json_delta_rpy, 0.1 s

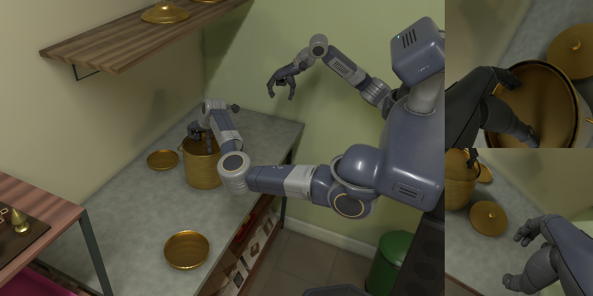R 544 -270 288, 0 1 -100, 97 25 0, 54, tips 15 12 125, 24 81 125, 6 81 125, -10 40 66, -21 39 59. L 698 29 159, -2 5 -100, -92 39 4, 87, tips 15 3 124, 24 -97 125, 7 -100 125, -10 -40 66, -21 -39 60. Base. Camera -68 898 970, 50 -64 -58, -80 -61 -1

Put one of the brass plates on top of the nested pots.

{"left": {"position": {"x": -1.0, "y": 0.2, "z": 10.0}, "grip": 0.80, "thumb": {"thumb_x": 0.4, "thumb_y": 1.4, "thumb_z": 2.0}, "index": {"index_x": -0.8, "index_y": 1.1, "index_z": 0.0}, "middle": {"middle_x": -0.2, "middle_y": -5.3, "middle_z": 0.3}}}
